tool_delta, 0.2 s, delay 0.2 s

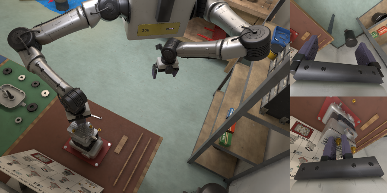R -189 915 439, 0 100 0, 93 0 37, 17. L 194 844 685, 0 100 0, 98 0 22, 94. Base. Camera 1164, 10 84 54, 99 -12 0

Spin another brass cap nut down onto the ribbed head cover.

R500499500500500391500 L500500500 B500500500
